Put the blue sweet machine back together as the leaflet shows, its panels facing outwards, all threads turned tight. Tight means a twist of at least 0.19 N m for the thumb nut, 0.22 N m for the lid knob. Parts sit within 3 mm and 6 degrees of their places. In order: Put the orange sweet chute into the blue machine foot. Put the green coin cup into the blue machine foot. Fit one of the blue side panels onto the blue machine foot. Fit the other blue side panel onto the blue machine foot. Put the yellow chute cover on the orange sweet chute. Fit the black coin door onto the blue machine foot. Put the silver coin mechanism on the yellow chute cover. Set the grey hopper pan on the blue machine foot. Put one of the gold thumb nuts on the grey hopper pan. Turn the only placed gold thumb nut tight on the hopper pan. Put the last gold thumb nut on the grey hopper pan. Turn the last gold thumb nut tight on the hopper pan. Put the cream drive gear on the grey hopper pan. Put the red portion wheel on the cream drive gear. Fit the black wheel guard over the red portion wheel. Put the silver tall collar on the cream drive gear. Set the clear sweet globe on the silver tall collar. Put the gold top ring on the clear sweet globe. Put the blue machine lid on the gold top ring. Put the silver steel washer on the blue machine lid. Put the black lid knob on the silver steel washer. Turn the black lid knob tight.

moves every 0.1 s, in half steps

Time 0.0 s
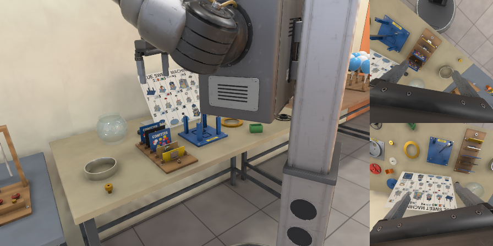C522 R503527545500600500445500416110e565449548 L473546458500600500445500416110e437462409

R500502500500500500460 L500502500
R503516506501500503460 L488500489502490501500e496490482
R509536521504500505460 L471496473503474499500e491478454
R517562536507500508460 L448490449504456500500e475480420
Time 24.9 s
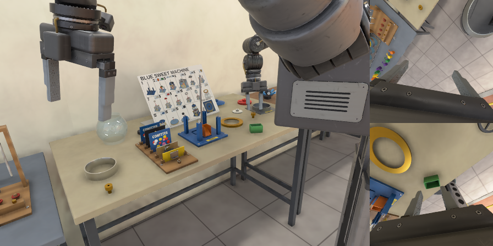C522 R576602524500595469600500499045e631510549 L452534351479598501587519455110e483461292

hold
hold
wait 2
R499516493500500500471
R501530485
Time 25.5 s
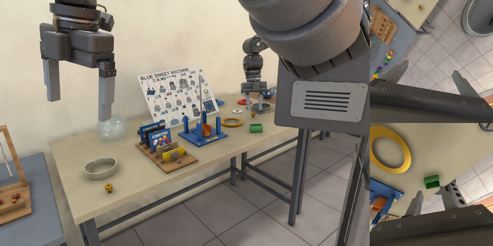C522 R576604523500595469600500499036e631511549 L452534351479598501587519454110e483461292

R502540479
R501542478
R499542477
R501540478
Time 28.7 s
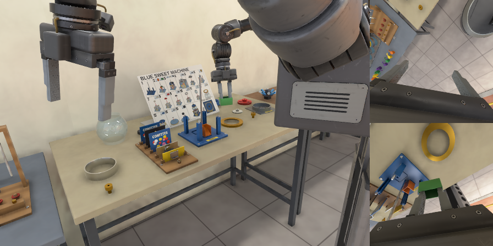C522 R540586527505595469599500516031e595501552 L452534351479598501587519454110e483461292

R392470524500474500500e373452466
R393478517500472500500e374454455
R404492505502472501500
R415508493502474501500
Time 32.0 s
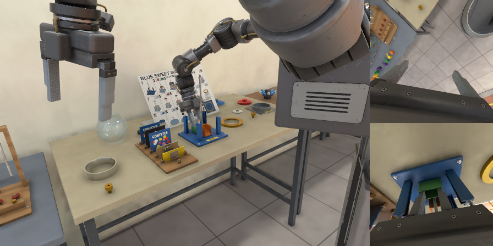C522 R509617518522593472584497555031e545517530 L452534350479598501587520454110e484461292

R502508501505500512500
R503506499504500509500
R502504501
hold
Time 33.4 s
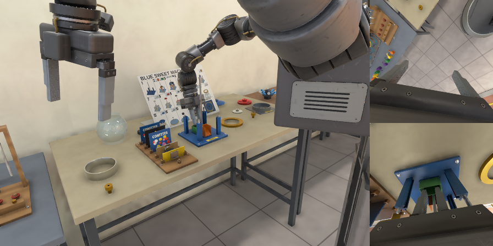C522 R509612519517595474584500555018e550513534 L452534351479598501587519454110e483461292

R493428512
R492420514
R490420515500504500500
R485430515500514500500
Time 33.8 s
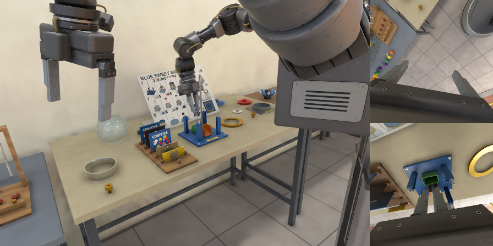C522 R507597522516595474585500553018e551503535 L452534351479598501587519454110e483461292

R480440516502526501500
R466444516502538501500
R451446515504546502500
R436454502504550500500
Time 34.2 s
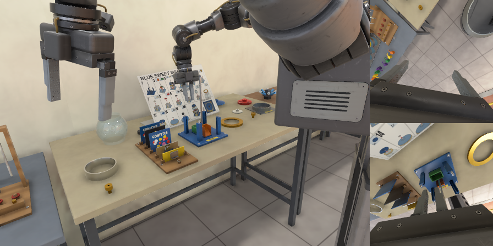C522 R499585525508596472596500529018e552498535 L452534351479598501587519454110e483461292

R425468487504554500500
R420486468503558499500
R415498454504562500500
R422512438504566500500
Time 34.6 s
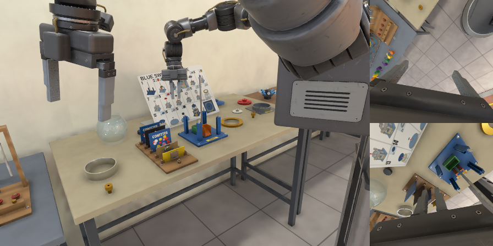C522 R483582519498596474599499489018e546499530 L452534351479598501587519455110e483461292

R433522425504570500500
R453532415504572500500e487532491
R471538411505572498500e489536492
R493544408504572497500e492542498
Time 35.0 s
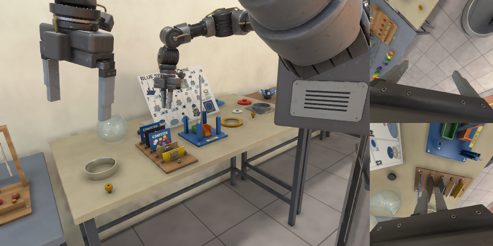C522 R475588502487597481583500444018e542505527 L452534351479598501587519454110e483461292

R512544411503570499500
R521534427503560499500
R524526447501544498500
R515514472499526497500
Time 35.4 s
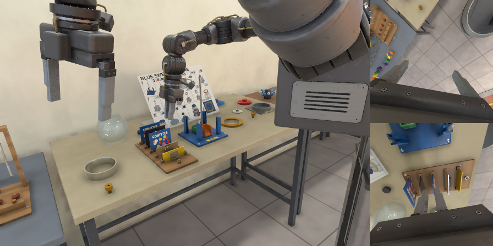C522 R478594489482598488557500418018e541513527 L452534351479598501587519454110e483461292

R509508487
R505506496500504500500
R503504499
hold
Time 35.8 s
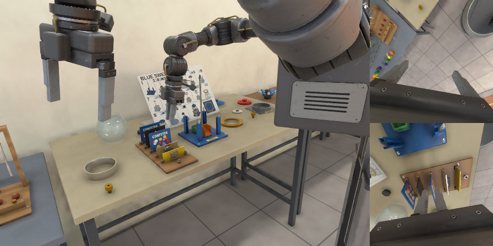C522 R479595488482598489554500416018e541514527 L452534351479598501587519454110e483461292

hold
hold
R489512494500500500506
R480524487
R475532480
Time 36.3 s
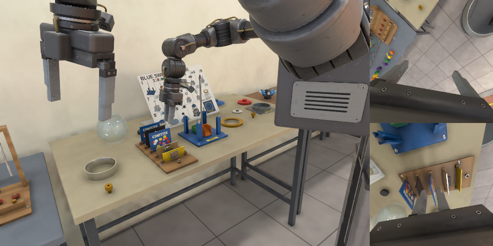C522 R477598486482598489554500416024e540515525 L452534351479598501587519454110e483461292

R476532480
R483532486
R490534493
R495534497500500500500
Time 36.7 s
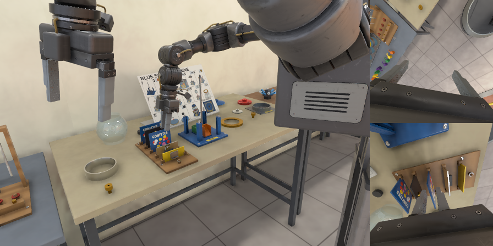C522 R473604484482598489554500416024e536519521 L452534350479598501587519454110e483461292

R496534498
R496522498
R498510499
hold
hold
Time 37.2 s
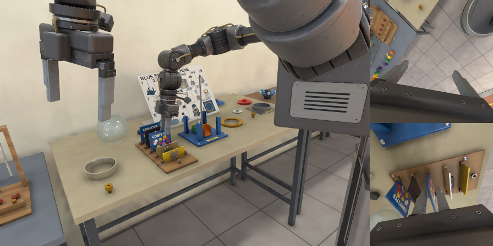C522 R473607483482598489554500416024e535522520 L452534351479598501587519454110e483461292

hold
hold
R500502500500500500476
hold
hold
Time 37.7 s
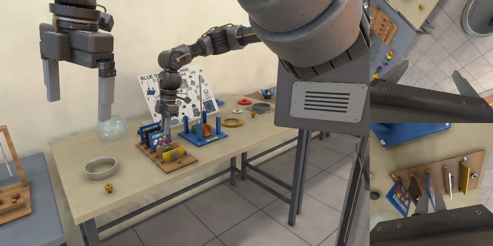C522 R473607484482598489554500416008e536522520 L452534351479598501587519454110e483461292

hold
hold
hold
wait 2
R502484501
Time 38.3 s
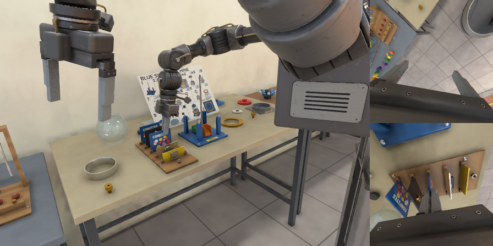C522 R473607484483598489554500416003e535522520 L452534351479598501587519454110e483461292

R502466501500498500500
R500448500500488500500
R499444497500476500500
R501444494500454500500e491448500
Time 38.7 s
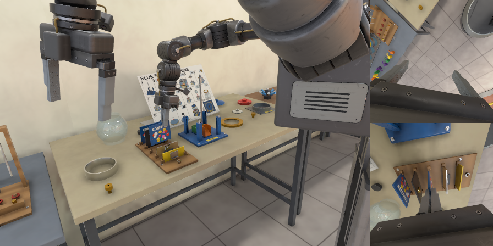C522 R473597483484598487563500423003e536517521 L452534351479598501587519454110e483461292

R502450492500436500500
R504456493500426500500
R505462496500424500500
R506466497500424500500
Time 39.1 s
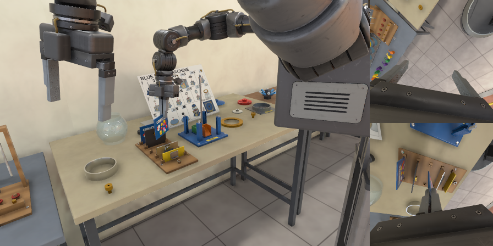C522 R474589482492598481593500462003e534507519 L452534351479598501587519454110e484461292

R511470497500424500500
R513470498500424500500
R513472500500422500500
R515474501500422500500
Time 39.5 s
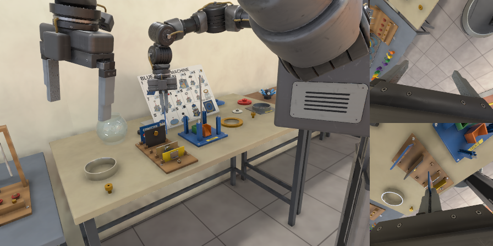C522 R476583482503598479599500513003e531500515 L452534351479598501587519454110e484461292

R516478504500424500500e485456469
R518478505500424500500
R520480509500424500500
R522484510500424500500
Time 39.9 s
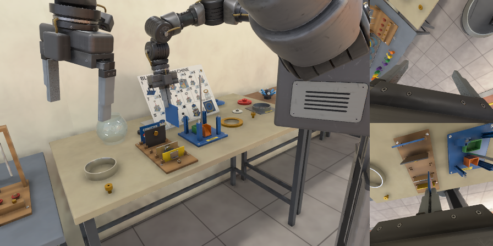C522 R480578483512598483579500561003e529492510 L452534351479598501587519454110e483461292

R522486510500424500500
R521486511500424500500
R521488511500424500500
R520490513500424500500
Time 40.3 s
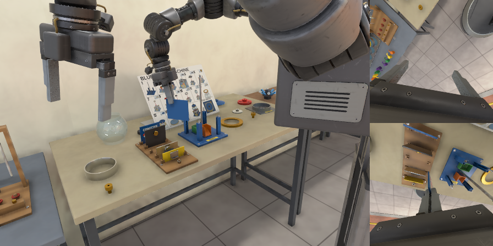C522 R484576485519598492539500592003e528485505 L452534351479598501587519454110e483461292

R520492513500422500500
R521494516500422500500
R521494516500424500500e505462482
R520496518500424500500e507470490
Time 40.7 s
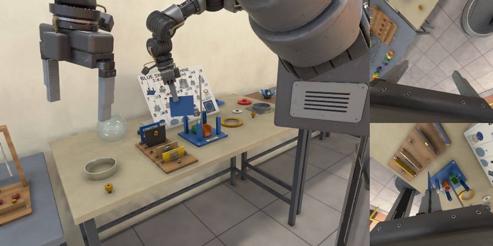C522 R488574488521598503487500599003e528479502 L452534351479598501587519454110e483461292

R518496517500424500500e507480499
R518498517500424500500e509484505
R518500517500426500500e512486511
R520502518501424498500e514492517
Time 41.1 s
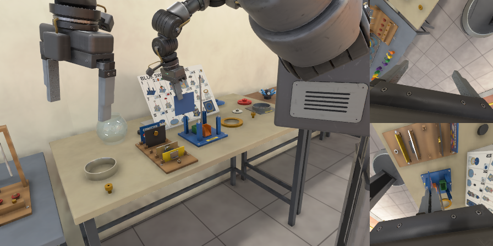C522 R491574492516598512439500579003e530475502 L452534351479598501587519454110e483461292

R518504517500424500500e516488517
R517506514500424500500e516492520
R517508514500426500500e518498526
R517510514500424500500
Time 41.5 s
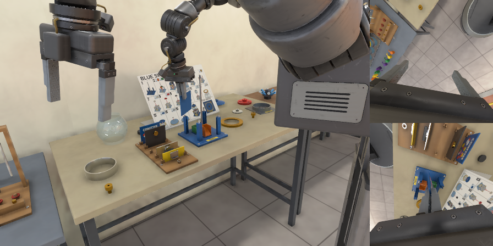C522 R495575494508598519408500539003e534474507 L452534350479598501587519455110e483461292

R517512514500424500500e521502532
R518514512500424500500e523508537
R518516512500424500500e525508538
R517516511501424498500
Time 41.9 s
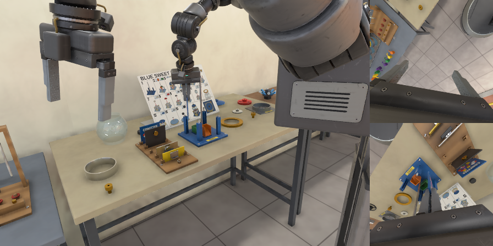C522 R498577497497598521401500487003e538474514 L452534351479598501587519454110e483461292

R517516511501426498500
R516514509500436500500
R514512508500450500500
R509506505500470500500
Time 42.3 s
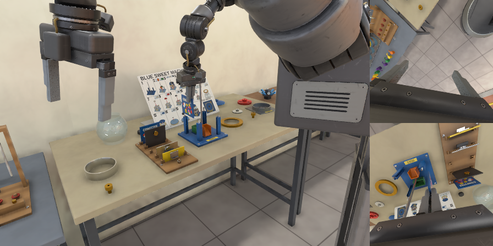C522 R501579499489598518414500449003e543475519 L452534351479598501587519454110e483461292

R504504505500486500500
hold
hold
R501500498500500500500
hold
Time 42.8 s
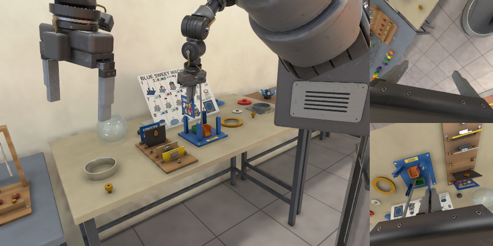C522 R501580499489598518416500446003e544475520 L452534351479598501587519455110e483461292

R500502500
hold
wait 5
R510508503
R517514507502498501500e506516514
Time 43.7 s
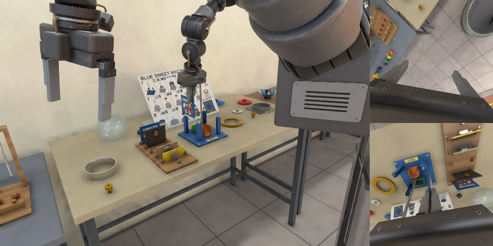C522 R502580499489598518416500446003e544475520 L452534351479598501587519454110e483461292

R519520508504498502500e506526519
R512522507e504528518
R507520504
R504514502
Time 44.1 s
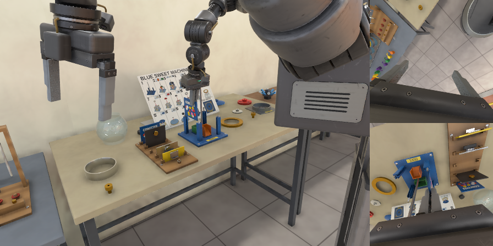C522 R504584500488597519416500445003e545480524 L452534351479598501587519454110e483461292

R500510500
R500510500
R504510502
R508506502
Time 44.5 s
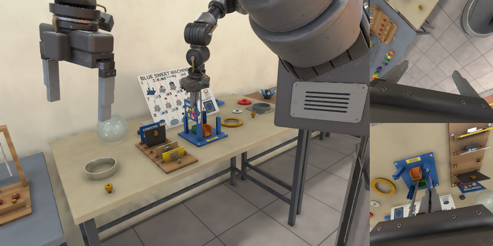C522 R505586500488597519416500445003e545481524 L452534351479598501587519455110e483461292

R507506499
R505504496
R500506496
R496506495
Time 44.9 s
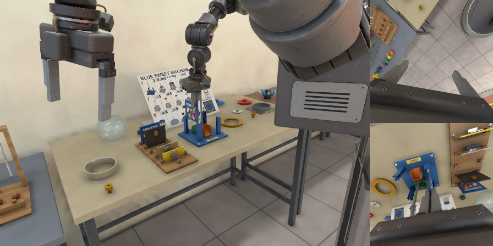C522 R505586500487597520416500445003e544482524 L452534351479598501587519454110e483461292

R496508500496500498500
R498510504495500497500
hold
hold
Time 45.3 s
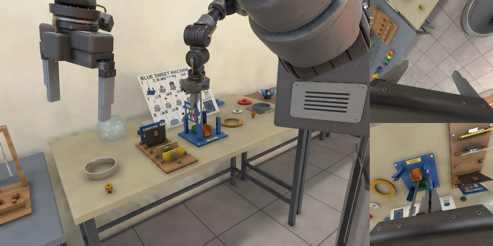C522 R505587501489598518416500445003e545483525 L452534351479598501587519454110e483461292

hold
hold
R500524500
R500548500
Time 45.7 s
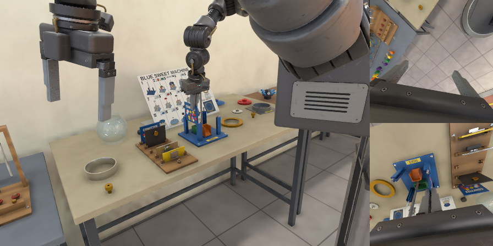C522 R505590501489598518416500445003e544484525 L452534350479598501587519455110e483461292

R502566501
R500566500e487560507
R500562500e495566513
R500556500
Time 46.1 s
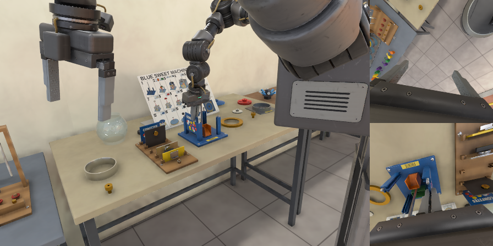C522 R505602501489598518416500445003e542495526 L452534351479598501587519455110e483461292

R502542501
R500526500
R501514498
hold
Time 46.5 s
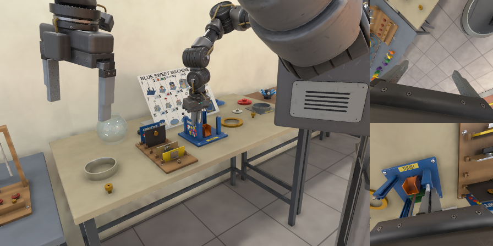C522 R505607501489598518416500445003e541501526 L452534351479598501587519454110e483461292

R500502500
R500502500
hold
R500502500500500500511
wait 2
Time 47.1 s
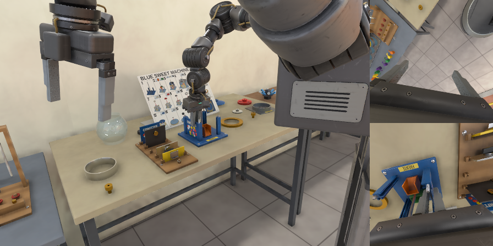C522 R505607501489598518416500445014e541501526 L452534351479598501587519454110e483461292

hold
hold
hold
hold
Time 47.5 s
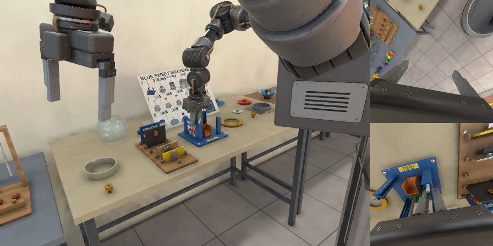C522 R505607501489598518416500445014e541501526 L452534351479598501587519454110e483461292

R502480496500500500510
R506458494500504500500
R507448492500518500500
R506456494500538500500
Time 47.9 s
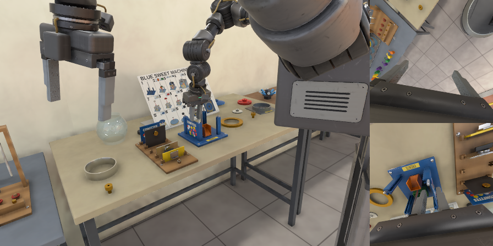C522 R506599500490598518412500452024e542496526 L452534351479598501587519454110e483461292

R500464500500556500500
R494470506500566500500
R493474510500570500500
R490474510500572500500
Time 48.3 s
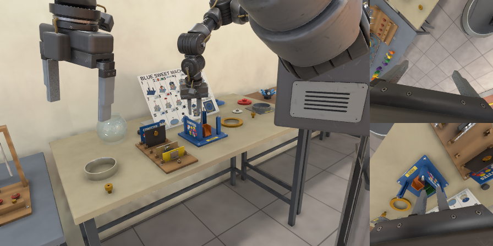C522 R504593501499598521400500495024e540492523 L452534351479598501587519454110e483461292

R486476513500572500500
R482478513500574500500e490488485
R476482514500574500500e484478475
R474484515500574500500e482484474
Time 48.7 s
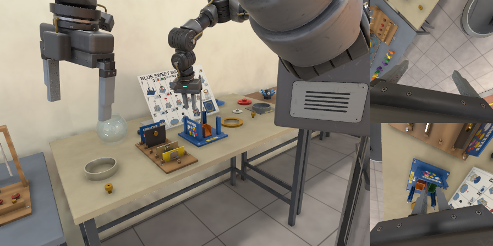C522 R501588503509598519410500543024e538490520 L452534351479598501587519454110e483461292

R472488514500576500500e484498480
R472492514500576500500e485510485
R470494513500574500500e482502479
R468496512500574500500e482504479
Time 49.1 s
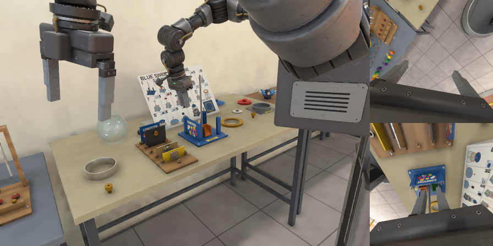C522 R495586506517598511444500583024e534490516 L452534351479598501587519454110e483461292

R467498510500576500500e483514482
R470502509500576500500e485516485
R468502508500574500500e484514483
R468504508502574501500e485518485
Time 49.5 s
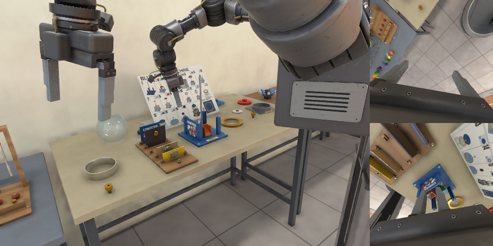C522 R489586508521598501492501600024e531492513 L452534351479598501587519454110e483461292

R470506504500576500500e488524489
R471506503500576500500e490518490
R474508502500574500500e492520493
R472508501502576501500e495522497
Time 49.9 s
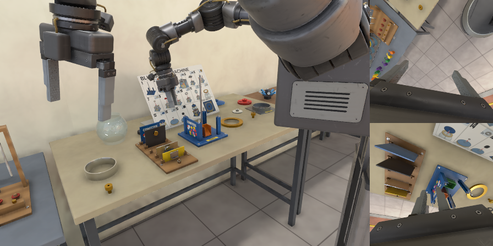C522 R483587508519598491542500591024e528496510 L452534351479598501587519454110e483461292

R473510499500576500500e498524504
R473510499500576500500e500520504
R475510500500574500500e504520514
R478512499500574500500e508524518
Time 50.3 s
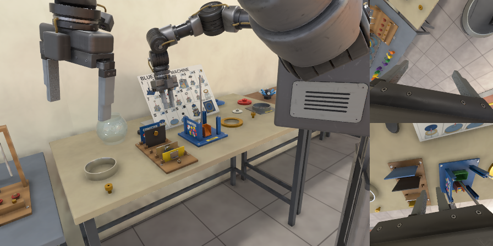C522 R478589508512598483582500558024e528501511 L452534351479598501587519454110e483461292

R478510499500576500500e513514523
R478512499500576500500e514512524
R479512498500574500500
R479512498500574500500
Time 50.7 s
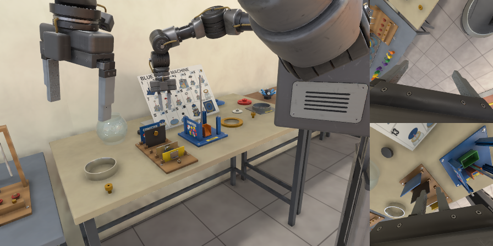C522 R473591508502598479600500510024e531504515 L452534351479598501587519454110e483461292

R480512498500576500500
R481512501500576500500
R481512501500576500500
R481510501500576500500
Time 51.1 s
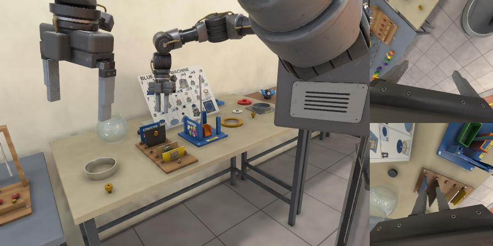C522 R469593508492598481591500459024e534509519 L452534351479598501587519454110e484461292

R481510501500576500500
R483510502502574501500
R487510502500564500500
R490508501500550500500
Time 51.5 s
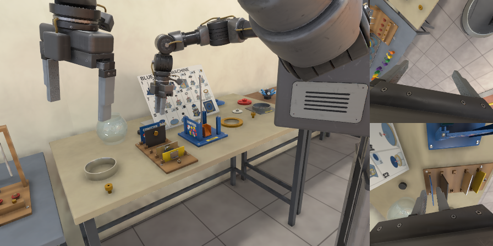C522 R466594509484598487563500422024e536514522 L452534351479598501587519454110e484461292

R495506502500530500500
R497502501500514500500
hold
hold
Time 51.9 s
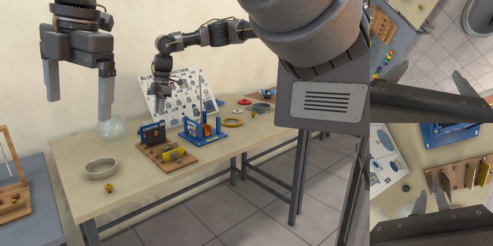C522 R466594509483598489555500416024e537515522 L452534351479598501587519454110e483461292

R500502500
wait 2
R489514492
R475528484501502503500
R470538479
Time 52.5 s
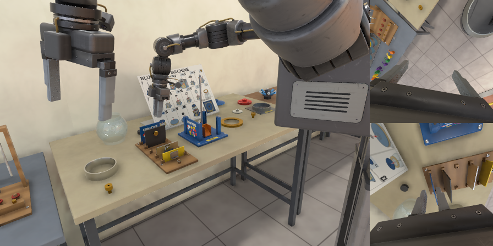C522 R463598507482598489554500416024e535517520 L452534351479598501587519454110e483461292

R473538483
R482536488500500500500
R490534493
R498532499
